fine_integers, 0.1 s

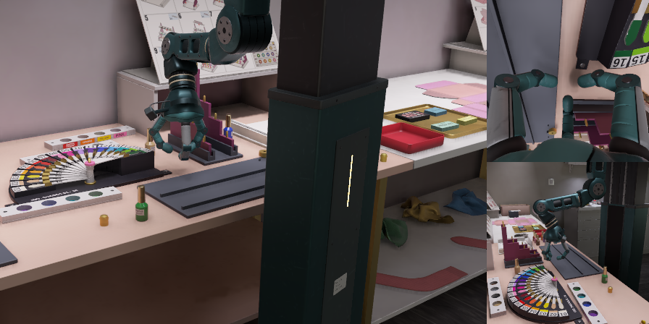R 288 -41 52, 9 -3 -100, 81 -58 9, 35, tips 0 -26 137, 22 13 137, -23 13 137. Base. Camera -741 1040 564, 58 -74 -33, -78 -63 4
28848,-4066,5153,27260,14102,1013,3537,0,-2622,13657,2230,1288,13679,-2251,1299,13688,0,0,0

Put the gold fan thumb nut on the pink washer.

26488,-9108,4148,26175,15809,910,3550,0,-2637,13661,2254,1270,13671,-2274,1282,13681,-1,1,0
